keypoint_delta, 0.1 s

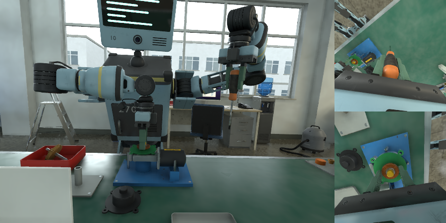R -79 209 590, -1 100 -1, -3 1 100, 47. L 226 -10 577, -1 100 1, 72 1 -69, 29. Base. Camera 318, 1 15 99, 100 -4 0

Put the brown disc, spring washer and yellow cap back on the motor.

R500501500500500487499500513 L500500500479499520521500480 B500500500
